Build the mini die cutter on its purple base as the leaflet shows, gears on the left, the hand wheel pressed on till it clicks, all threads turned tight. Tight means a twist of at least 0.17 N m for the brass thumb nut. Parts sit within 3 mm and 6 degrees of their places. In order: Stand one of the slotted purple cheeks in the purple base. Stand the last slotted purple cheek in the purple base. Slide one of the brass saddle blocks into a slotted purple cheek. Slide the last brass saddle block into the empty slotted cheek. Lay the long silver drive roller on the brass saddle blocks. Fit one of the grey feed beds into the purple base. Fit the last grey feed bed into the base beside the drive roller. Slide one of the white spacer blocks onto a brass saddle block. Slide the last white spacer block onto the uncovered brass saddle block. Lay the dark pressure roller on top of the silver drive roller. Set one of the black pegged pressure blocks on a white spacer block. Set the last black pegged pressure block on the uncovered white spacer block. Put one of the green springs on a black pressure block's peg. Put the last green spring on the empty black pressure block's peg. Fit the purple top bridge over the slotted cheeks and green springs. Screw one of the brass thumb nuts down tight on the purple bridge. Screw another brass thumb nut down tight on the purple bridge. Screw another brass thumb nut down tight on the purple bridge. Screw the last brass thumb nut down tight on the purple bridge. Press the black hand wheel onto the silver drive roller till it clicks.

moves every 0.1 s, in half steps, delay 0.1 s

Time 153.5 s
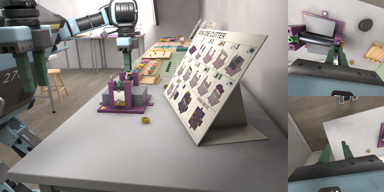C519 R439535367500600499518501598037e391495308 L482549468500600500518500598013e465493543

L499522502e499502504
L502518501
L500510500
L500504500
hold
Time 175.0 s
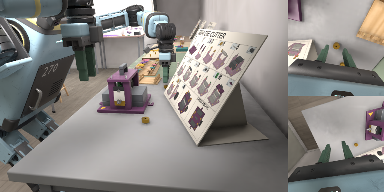C519 R463535385500600499518501598037e415495327 L523569497500600499517501598045e488496563

hold
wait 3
L502514501503500500500
L502530504
L502538504
L500534503
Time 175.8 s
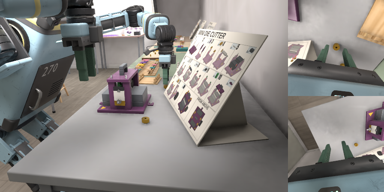C519 R463535385500600499518501598037e415495327 L523572497501600501518499598045e489497563

L500522500
hold
hold
L500500500500498500468
hold
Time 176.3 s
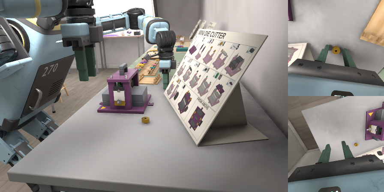C519 R463535385500600499518501598037e415495327 L523576497500600501518499598045e490500562

L500500500500500500500
hold
hold
hold
L500484500e497486500
L498462499e496474499
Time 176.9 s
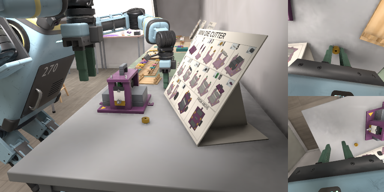C519 R463535385500600499518501598037e415495327 L523576497501600501517499599023e490500562

L492428494500494500500
L480402487500484500500
L455392474500468500500e485442496
L433390460500450500500e484434488
L414408448500436500500e484432478
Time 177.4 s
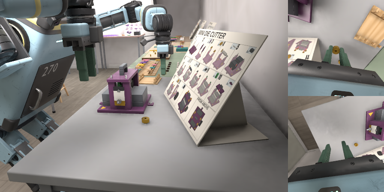C519 R463535385499600499518501598037e415495327 L518557494501600500504500600022e487489563

L401430442499428502500e487436468
L395462440499426502500e491446458
L395484437499424502500
L400498440499426502500e505476446
L409500445500432500500e505480446
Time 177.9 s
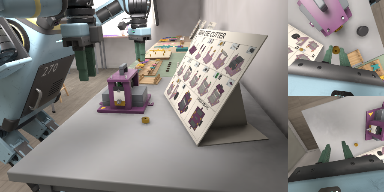C519 R463535385499600499518501598037e415495327 L492541479501600500444500583022e484473554

L433502460499450502500e499480454
L456500475499468502500
L480500487499484502500
hold
hold
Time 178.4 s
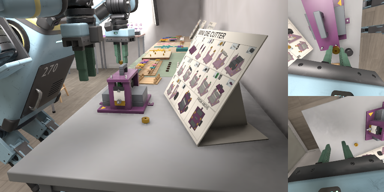C519 R463535385500600499518501598037e415495327 L476541469500600500416500554022e484468544

hold
hold
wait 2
L500508500500500497500
L498516499
L498520499
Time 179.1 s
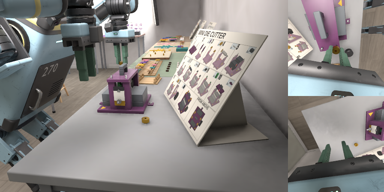C519 R463535385500600499518501598037e415495327 L476542469501600500415501553022e484469543

L500518500
hold
hold
L500502500500548500500
L500502500500596500500e515528506
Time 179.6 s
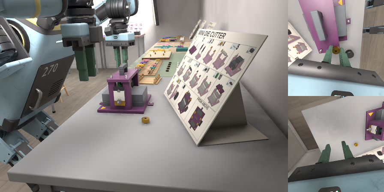C519 R463535385500600499518501598037e415495327 L476545469501600500418501557023e485470543

L500502500500616500500
L500502500500620500500
L500502500500618500500e515534504
L500502500500620500500
L500502500500620500500e512530501
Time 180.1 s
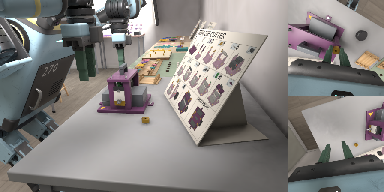C519 R463535385500600499518501598037e415495327 L476545469501600499509501600023e489478544

L500502500502620501500
L498502499502620501500e510524497
L500502497500618500500
L500502497500620500500
L500502497500620500500e509526494
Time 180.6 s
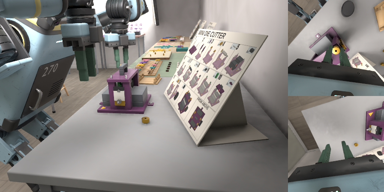C519 R463535385500600499518501598037e415495327 L476545469500600500593500538022e491485545

L500502497500620500500
L498502499501620498500
L498500499501620498500e506522495
L498500499500620500500
L498500499500620500500
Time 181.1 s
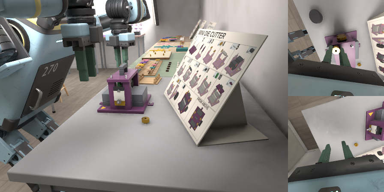C519 R463535385499600499518501598037e415495327 L476545469501600500576500435022e494492544

L498500499500620500500e505522494
L498500499500620500500
L498500499500622500500e504520495
L498500499500620500500
L498500499501620498500e504520495
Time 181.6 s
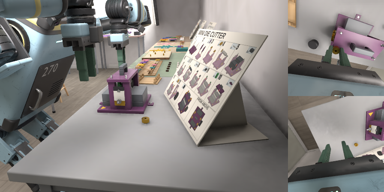C519 R463535385500600499518501598037e415495327 L476545469501600500477500403022e495498543

L498500499501618498500
L498500499503620500500e504516495
L498500499503620500500
L500500500502612501500
L500500500500570500500e500506497
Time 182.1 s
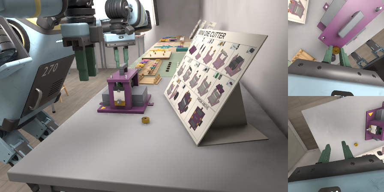C519 R463535385500600499518501598037e415495327 L476545469501600500403501475022e496504542

hold
L500500500500504500500
hold
hold
L500500500500482500512
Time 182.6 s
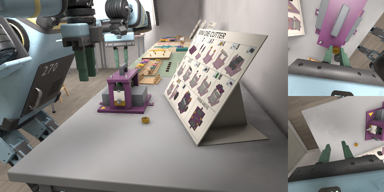C519 R463535385499600499518501598037e415495327 L476545469501600500400501497022e496504542

L500500500500460500500
L500500500500428500500
L500500500500400500500e499484502
L500500500500386500500
L500500500500384500500
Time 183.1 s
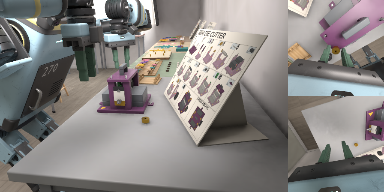C519 R463535385499600499518501598037e415495327 L476546469501600500420501440034e496503542

L500500500498382499500e496478505
L500502500500382500500
L500502500500384500500e496478505
L498502499499384502500
L499500502500384500500
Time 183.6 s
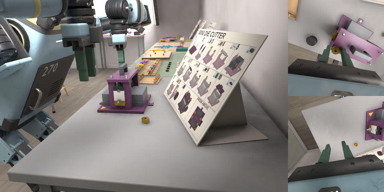C519 R463535385499600499518501598037e415495327 L476546469501600501515501401034e495498543

L500500500500384500500e495476504
L500500500500382500500
L500500500498382499500
L500500500500384500500e494476505
L500500500499386502500
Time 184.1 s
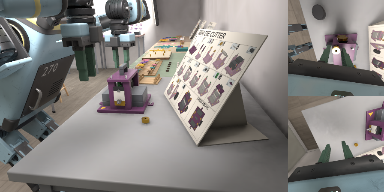C519 R463535385500600499518501598037e415495327 L476546469501600500594500467034e494492544

L500500500500386500500
L500500500500384500500e492472501
L500500500498382499500
L500500500498382499500
L500500500499384502500e490474500
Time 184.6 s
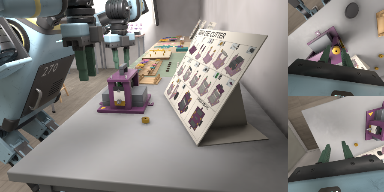C519 R463535385500600499518501598037e415495327 L476546469501600499574500567034e492485544

L500500500499384502500
L500500500500384500500
L500500500500384500500e487470498
L500500500500384500500
L500500500500392500500
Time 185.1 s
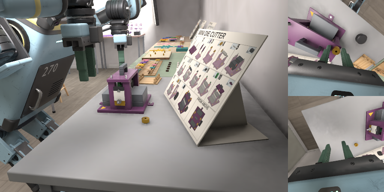C519 R463535385499600499518501598037e415495327 L476546469501600500476501597034e489478544

L500500500498432499500
Le494488501
hold
hold
L500500500502518501478
